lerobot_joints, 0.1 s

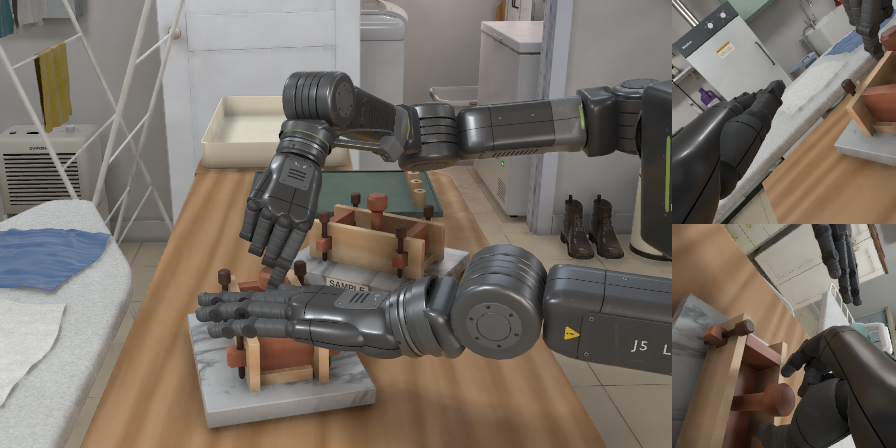R joints 90 17 -60 67 77 -69 -35, 660 -17 119, 32 -4 -95, 27 96 5, 32, tips 15 14 125, 15 79 126, 6 43 72, -10 41 63, -22 39 57. L joints 97 51 -88 83 97 -25 -9, 680 196 109, 39 -29 -87, -70 52 -49, 29, tips 55 -104 74, 26 -141 101, 4 -155 100, -17 -145 97, -40 -123 85. Torso joints 203. Base. Camera 806 837 506, -23 -91 -35, -97 25 0
{"right_j1.pos": 90.4, "right_j2.pos": 16.7, "right_j3.pos": -60.2, "right_j4.pos": 67.2, "right_j5.pos": 76.9, "right_j6.pos": -69.0, "right_j7.pos": -34.9, "right_grip.pos": 33, "right_thumb_x.pos": 14.7, "right_thumb_y.pos": 14.1, "right_thumb_z.pos": 124.5, "right_index_x.pos": 15.0, "right_index_y.pos": 79.3, "right_index_z.pos": 125.6, "right_middle_x.pos": 6.4, "right_middle_y.pos": 43.2, "right_middle_z.pos": 72.5, "right_ring_x.pos": -9.8, "right_ring_y.pos": 40.6, "right_ring_z.pos": 63.4, "right_little_x.pos": -21.6, "right_little_y.pos": 39.3, "right_little_z.pos": 57.0, "left_j1.pos": 97.1, "left_j2.pos": 50.7, "left_j3.pos": -88.3, "left_j4.pos": 83.4, "left_j5.pos": 97.3, "left_j6.pos": -25.3, "left_j7.pos": -8.8, "left_grip.pos": 30, "left_thumb_x.pos": 55.3, "left_thumb_y.pos": -103.9, "left_thumb_z.pos": 74.4, "left_index_x.pos": 26.1, "left_index_y.pos": -140.7, "left_index_z.pos": 100.5, "left_middle_x.pos": 4.1, "left_middle_y.pos": -155.5, "left_middle_z.pos": 99.9, "left_ring_x.pos": -17.4, "left_ring_y.pos": -145.1, "left_ring_z.pos": 97.1, "left_little_x.pos": -40.2, "left_little_y.pos": -122.7, "left_little_z.pos": 85.2, "t1.pos": 203.4, "forward.pos": 0.0, "left.pos": 0.0, "turn_left.pos": 0.0}

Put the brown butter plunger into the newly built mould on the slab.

{"right_j1.pos": 91.4, "right_j2.pos": 16.5, "right_j3.pos": -59.8, "right_j4.pos": 66.9, "right_j5.pos": 77.3, "right_j6.pos": -69.9, "right_j7.pos": -34.8, "right_grip.pos": 34, "right_thumb_x.pos": 15.3, "right_thumb_y.pos": 14.4, "right_thumb_z.pos": 124.5, "right_index_x.pos": 15.0, "right_index_y.pos": 79.6, "right_index_z.pos": 125.6, "right_middle_x.pos": 6.4, "right_middle_y.pos": 43.2, "right_middle_z.pos": 73.6, "right_ring_x.pos": -9.8, "right_ring_y.pos": 40.7, "right_ring_z.pos": 64.7, "right_little_x.pos": -20.8, "right_little_y.pos": 38.8, "right_little_z.pos": 59.2, "left_j1.pos": 97.1, "left_j2.pos": 50.7, "left_j3.pos": -88.3, "left_j4.pos": 83.5, "left_j5.pos": 97.3, "left_j6.pos": -25.3, "left_j7.pos": -8.8, "left_grip.pos": 31, "left_thumb_x.pos": 55.3, "left_thumb_y.pos": -103.8, "left_thumb_z.pos": 74.4, "left_index_x.pos": 26.4, "left_index_y.pos": -143.5, "left_index_z.pos": 96.9, "left_middle_x.pos": 4.0, "left_middle_y.pos": -155.5, "left_middle_z.pos": 99.8, "left_ring_x.pos": -17.3, "left_ring_y.pos": -145.1, "left_ring_z.pos": 97.1, "left_little_x.pos": -39.9, "left_little_y.pos": -122.3, "left_little_z.pos": 85.8, "t1.pos": 203.4, "forward.pos": 0.0, "left.pos": 0.0, "turn_left.pos": 0.0}
